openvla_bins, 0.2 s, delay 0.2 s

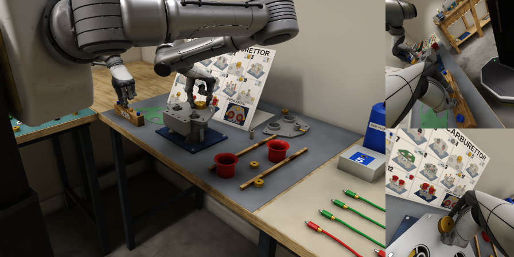R 27 -90 1130, 1 89 45, 91 -20 37, 25, tips 14 21 134, 16 77 136, 7 48 68, -11 46 60. L -268 -97 1278, 5 91 41, -63 -28 72, 4, tips 16 -35 135, 17 -63 137, 7 -47 80, -11 -44 71. Base. Camera 537, -2 -89 -45

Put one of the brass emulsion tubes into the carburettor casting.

128 119 123 128 130 129 86 128 127 128 128 130 128 128 127 133 128 127 131 128 128 128 128 128 128 0 128 127 127 128 132 127 128 128 128 128 128 128 128 128 128
